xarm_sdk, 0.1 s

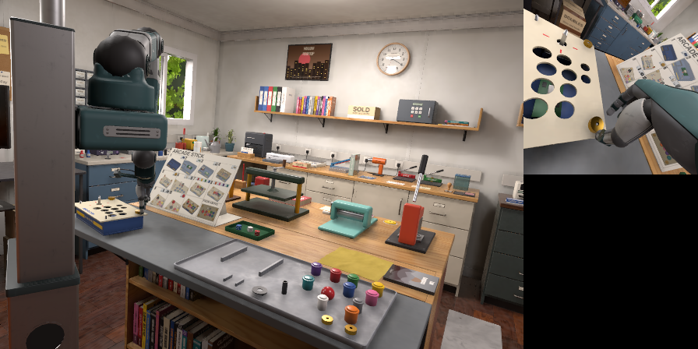R 242 421 78, 0 0 -100, 43 90 0, 20, tips 14 21 125, 15 69 125, 6 43 74. Base. Camera -138 -836 452, 58 80 -16, 82 -57 9
arm.set_servo_cartesian([242.3, 421.1, 78.4, 180.0, -0.1, 154.6])
arm.set_gripper_position(176)
arm.move_thumb(13.8, 21.3, 124.5)
arm.move_index(15.1, 68.9, 125.2)
arm.move_middle(6.3, 43.4, 74.1)
base.move(0.0, 0.0, 0.0)

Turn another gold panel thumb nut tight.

arm.set_servo_cartesian([227.7, 426.3, 78.3, 179.9, -0.1, 156.4])
arm.set_gripper_position(150)
arm.move_thumb(15.4, 24.0, 124.3)
arm.move_index(14.8, 68.4, 125.6)
arm.move_middle(6.2, 43.7, 74.3)
